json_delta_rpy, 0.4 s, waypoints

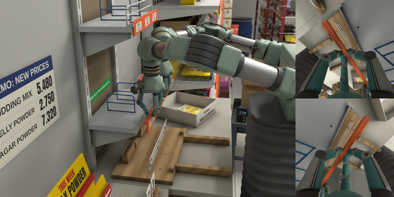R 566 -95 1028, 0 0 -100, -100 1 0, 5, tips 0 -14 146, 7 7 143, -3 7 145. L 566 105 1029, 0 0 -100, 100 -1 0, 4, tips 0 15 145, 4 -5 145, -6 -6 143. Base. Camera 325 1193 1517, 22 -91 -36, -97 -22 -3

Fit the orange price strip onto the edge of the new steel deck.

{"right": {"position": {"x": 25.3, "y": 0.3, "z": 5.4}, "rotation": {"roll": -0.1, "pitch": -0.2, "yaw": 0.1}, "grip": 0.21, "thumb": {"thumb_x": 0.0, "thumb_y": 29.1, "thumb_z": -20.0}, "index": {"index_x": -25.1, "index_y": -17.3, "index_z": -23.5}, "middle": {"middle_x": 28.0, "middle_y": -24.0, "middle_z": -30.0}}, "left": {"position": {"x": 25.6, "y": -0.3, "z": 5.7}, "rotation": {"roll": 0.1, "pitch": -0.2, "yaw": 0.0}, "grip": 0.20, "thumb": {"thumb_x": 0.0, "thumb_y": -27.0, "thumb_z": -17.5}, "index": {"index_x": -30.2, "index_y": 20.8, "index_z": -30.6}, "middle": {"middle_x": 27.6, "middle_y": 17.6, "middle_z": -25.2}}, "base": {"forward": 0.0, "left": 0.2, "turn_left": 0.0}}
